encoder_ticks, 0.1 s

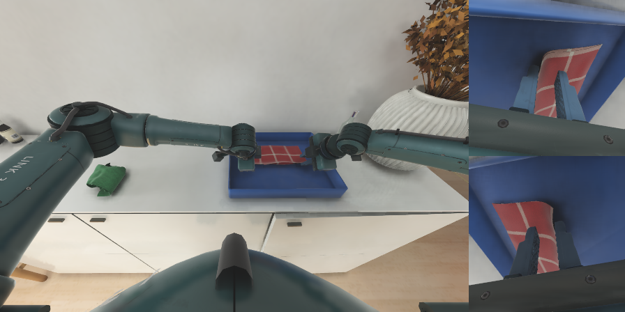R joints 92 63 -105 111 63 -51 147, 525 -258 36, 52 14 -84, -85 0 -52, 21. L joints 90 11 -102 94 -124 67 0, 521 -52 38, 52 -16 -84, 85 0 52, 21. Torso joints 342. Base. Head 0 43. Camera 112 0 439, 73 0 -68, 0 -100 0
3093,2759,850,3313,2767,1464,3717,21,3069,2174,888,3117,643,2812,2052,21,342,0,0,2048,2048,2537

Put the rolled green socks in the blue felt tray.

3119,2792,865,3360,2807,1424,3707,21,3091,2184,909,3162,677,2848,2064,21,342,0,0,2048,2047,2537
